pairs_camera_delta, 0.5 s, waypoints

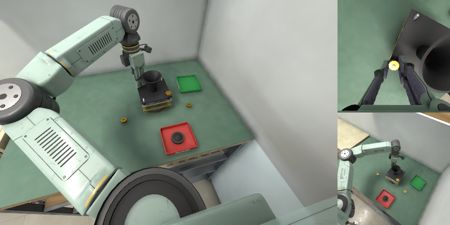R -140 -145 628, 0 62 79, 65 60 -47, 24. Base. Head -15 52. Camera 520, 0 -62 -79

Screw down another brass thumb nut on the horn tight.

position x=+0 y=+0 z=+0 rotation rx=+0.0 ry=+37.9 rz=+48.2 grip=-9 | base forward=+0 left=+0 turn_left=+0.0
